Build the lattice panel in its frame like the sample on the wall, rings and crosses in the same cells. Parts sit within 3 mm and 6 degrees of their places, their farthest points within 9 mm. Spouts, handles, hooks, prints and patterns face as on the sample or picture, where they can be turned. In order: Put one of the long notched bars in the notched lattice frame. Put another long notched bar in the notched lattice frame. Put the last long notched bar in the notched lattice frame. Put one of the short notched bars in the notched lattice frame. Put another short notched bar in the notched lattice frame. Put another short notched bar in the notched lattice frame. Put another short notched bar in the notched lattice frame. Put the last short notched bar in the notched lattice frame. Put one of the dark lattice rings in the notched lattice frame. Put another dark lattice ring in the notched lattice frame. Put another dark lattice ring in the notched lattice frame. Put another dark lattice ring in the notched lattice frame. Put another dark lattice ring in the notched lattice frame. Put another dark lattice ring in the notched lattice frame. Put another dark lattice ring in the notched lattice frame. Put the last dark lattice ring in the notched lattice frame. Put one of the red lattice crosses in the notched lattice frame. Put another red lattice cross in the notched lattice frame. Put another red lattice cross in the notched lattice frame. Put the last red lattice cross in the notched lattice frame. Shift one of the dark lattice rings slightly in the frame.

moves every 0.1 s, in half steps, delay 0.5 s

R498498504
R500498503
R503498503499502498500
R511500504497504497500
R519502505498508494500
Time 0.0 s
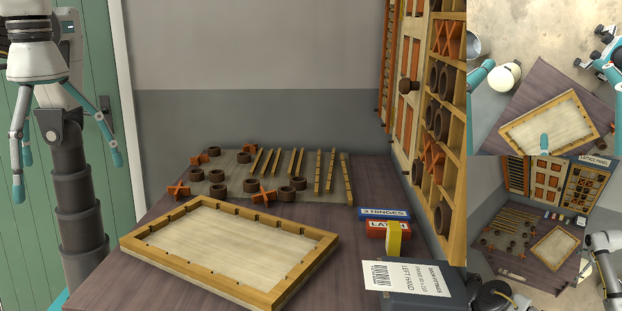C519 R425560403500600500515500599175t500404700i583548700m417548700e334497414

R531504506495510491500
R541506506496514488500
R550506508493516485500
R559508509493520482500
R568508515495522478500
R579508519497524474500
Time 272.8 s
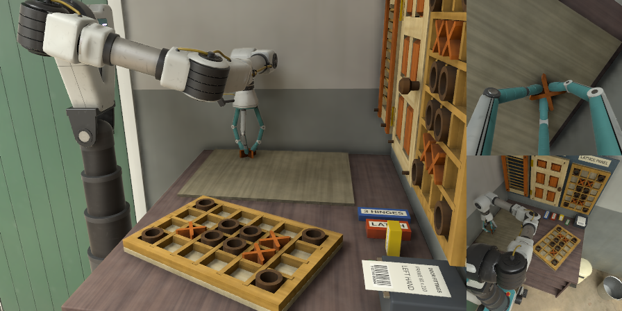C519 R507610574501600500524500597013t500490699i514507700m488506700e480536489

R498496501t500507496i487491495m514491495
R498482501i488493495m513493495
R498462501m512494496
R496434495500498500500i488495496
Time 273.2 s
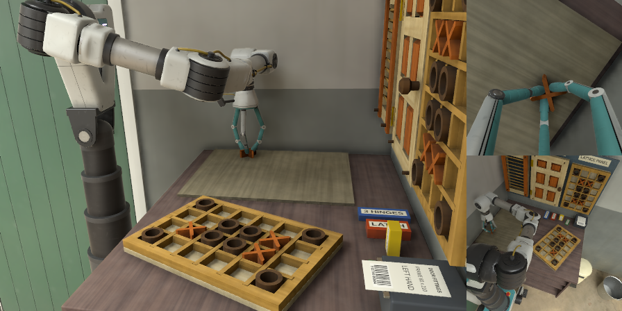C519 R507610574500600500524500597011t500496700i513508700m486508700e480537489

R495414484500494500500
R488410453500488500500
R482420423501482502500
R476446394500476503500
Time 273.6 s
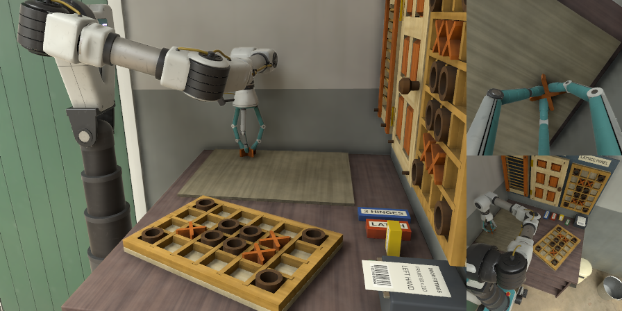C519 R507609574501600500524500597008t500495698i512506699m488506699e481536489

R473470380500472503500
R474488375498468501500e466486381
R473496373500466500500e456486379
R473498373498462501500
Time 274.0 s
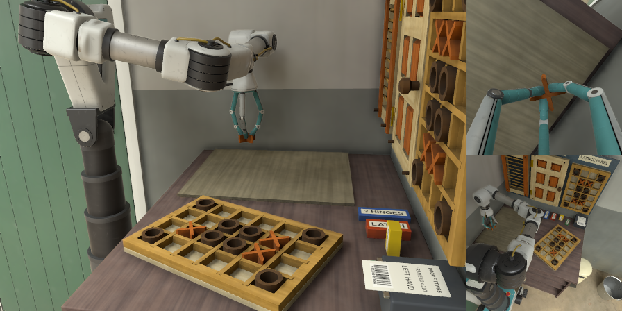C519 R506595569501600500520500598008t500495698i512507699m488506699e482530485

R471498374500462503500
R471498374500460503500
R471498374501460502500
R473498373500458500500
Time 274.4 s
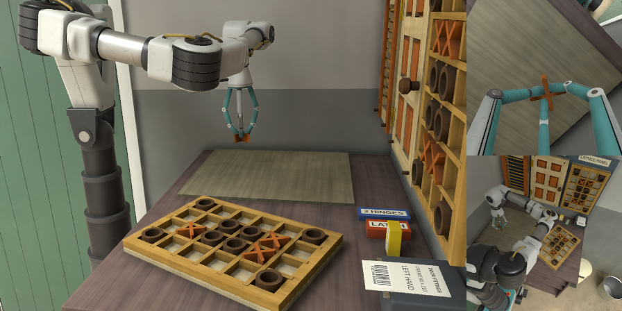C519 R501590547500600501502499600008t500495698i512507699m488506699e478527465

R473498373500458500500
R471498374498458501500
R471498374500458503500
R474498375500460503500
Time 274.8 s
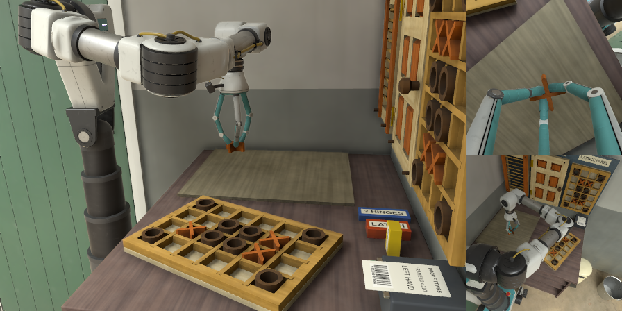C519 R496590524499600501478499598008t500495698i512507699m488506699e468525443

R474498375500462500500
R473498373500464500500i489493496m513493495
R471498374500464500500
R471504374500468500500e390474452
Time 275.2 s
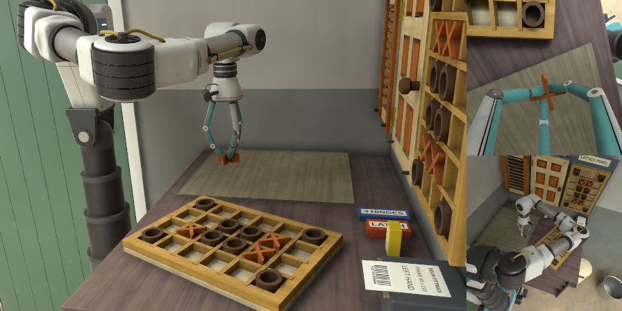C519 R492590501499600502454498589008t500495698i512507699m488506699e452522424

R474516378500470500500e393476460
R477536395500476500500
R482552417500480500500
R488558450
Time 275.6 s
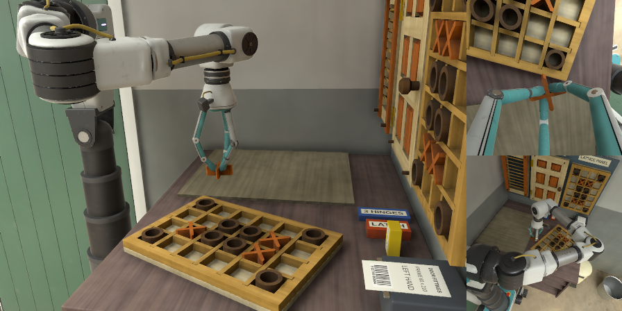C519 R487590478498600502435497576008t500495698i512506699m488506699e432519411

R494550477498494501500
R498532494
R498512501
R497500503499500498500
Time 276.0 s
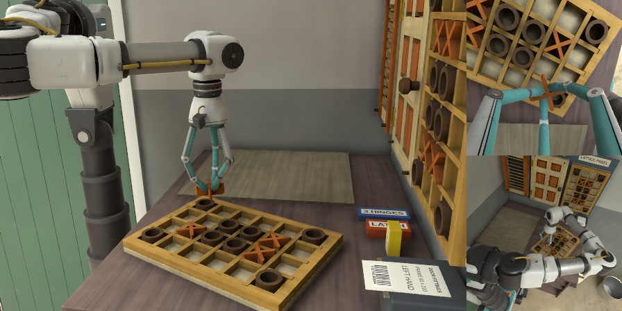C519 R483594457498600502422497563008t500495698i512506699m488506699e414515404

R497496503
hold
hold
R500498503
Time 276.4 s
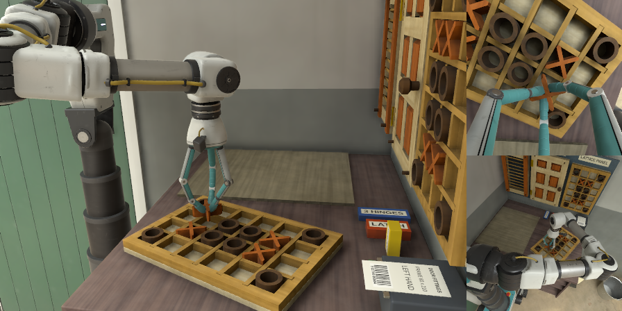C519 R482602451497600502420496560008t500495698i512506699m488506699e410517403

hold
R501498504
Rt500507498i488495496
hold
hold
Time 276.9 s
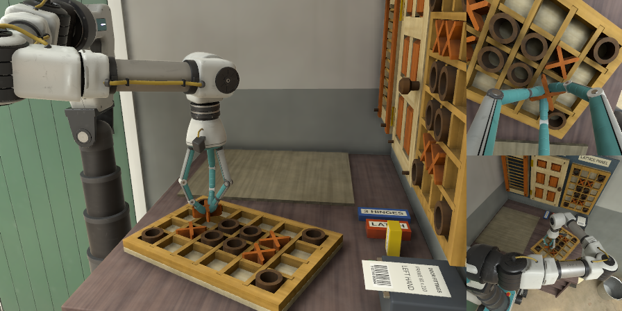C519 R481602451498600502420497560008t500495698i512506699m488506699e409517403

hold
R498500501500498500500
R498504501
R498510501
R497512503
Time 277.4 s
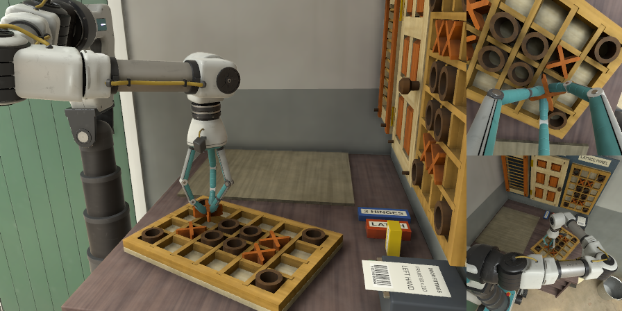C519 R482603452498600502420497560008t500495699i512507699m488506699e410517403

R498510504
R498508504
R500508503
R498506501
R498504501
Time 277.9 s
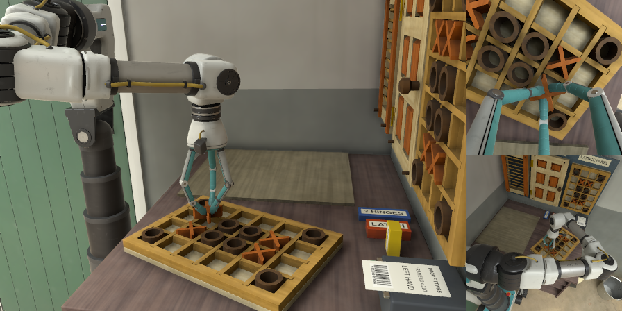C519 R482604451497600502419497559008t500495699i512507699m488506699e410517403

hold
hold
hold
R497502503t500512495i483490493m519489492
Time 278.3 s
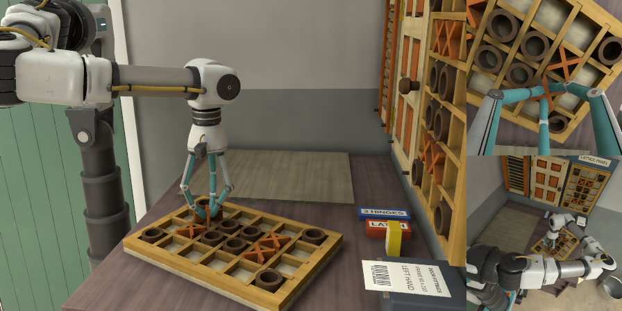C519 R482606452497600502419497559008t500495699i512507699m488506699e410518403

R497506503t500516493i478487490m524487489
R497510503i477487490m524487489
R497512503
R497512503m524487489
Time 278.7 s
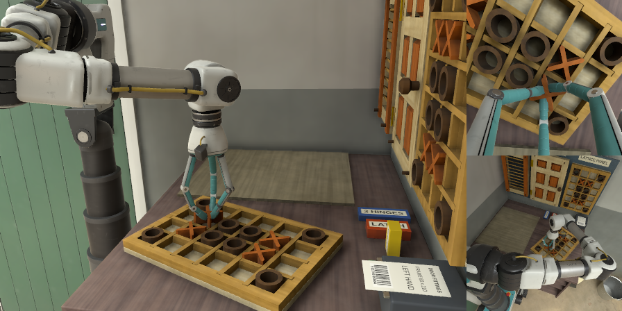C519 R482606451497600502419497559008t500495699i512506699m488506699e410518403

R497512503
R498512501
R498514501
R498514501
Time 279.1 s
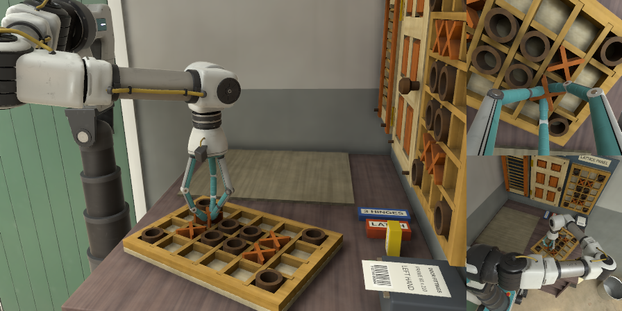C519 R482607451497600502419497559007t500496698i511506699m488505699e410518403

R498516501
R498498501
hold
hold
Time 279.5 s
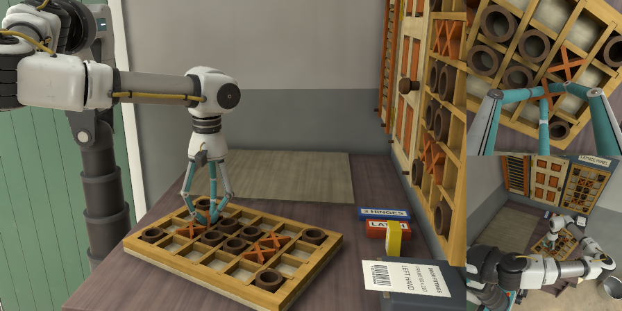C519 R482610451497600502419497559007t500496698i511506699m489506699e410519403

hold
hold
hold
Rt500511496i485491494m516492494
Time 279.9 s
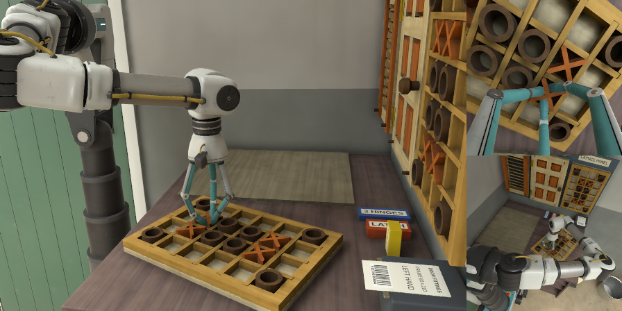C519 R482610451498600502419497559007t500496698i511506699m489506698e411519403

Rt500502499i496498499m504498499
Rt500499500i501500500m499500500
Rt500499500i501501500m499501500
Rt500499500
hold
R500496503t500496500i503501500m498501500
R500492503t500488500i506503500m495503500
R501486502t500488501m494504500
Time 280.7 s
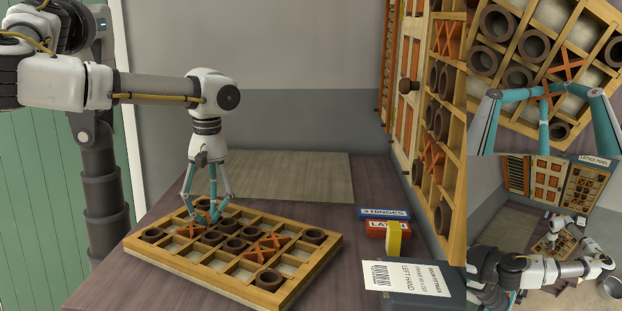C519 R482610451497600502419497559009t500495698i512507699m487506699e410519403

R501472502m497503500
R500456497t500489502i504503500m497503500
R497432493t500484501i508505500m493504500
R487414480t500486500i510506500m490505500
R471412454499500498500t500493500i506504500m494503500
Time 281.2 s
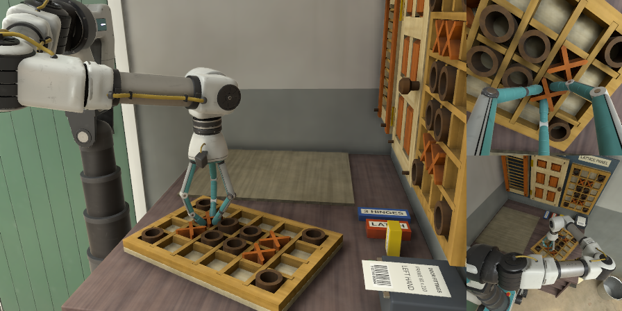C519 R482610451497600502419497559021t500488698i517509699m483509699e411519403

R457424427t500499500i502501500
R445446406499500498500
R442460395
R439470392499500498500i499500500
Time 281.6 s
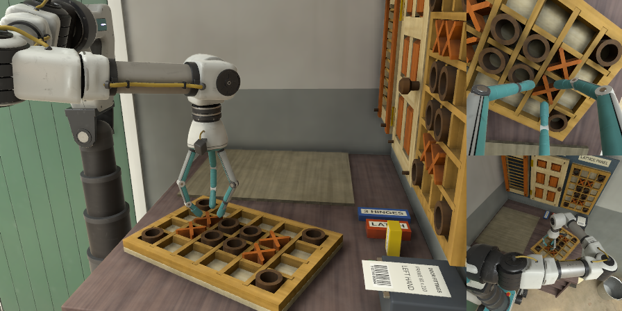C519 R482603451498600502419497559037t500475700i522513699m479513699e409517403

R442474393
R444476401497500497500
R450480412
R462484433
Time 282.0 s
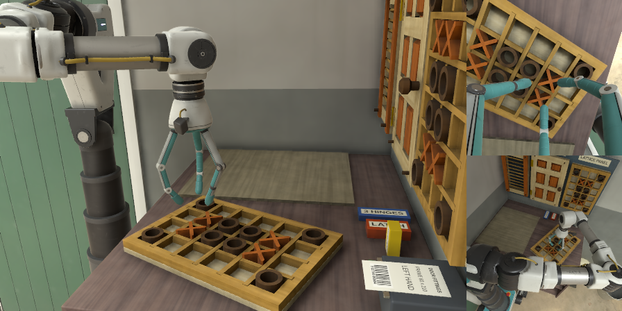C519 R475589437499600501419498559051t500468699i528516699m472516699e397511400

R474488454
R487492477
hold
hold
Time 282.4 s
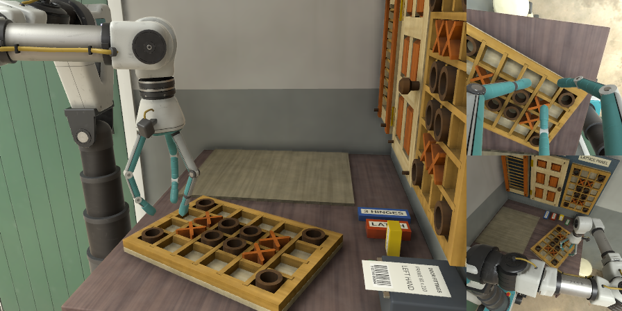C519 R465585417500600501419500559051t500468699i527516699m472516699e379505400

hold
R510502515
R521506529t500503500i498499500m502499500
R540514550t500508500i493496500m507496500
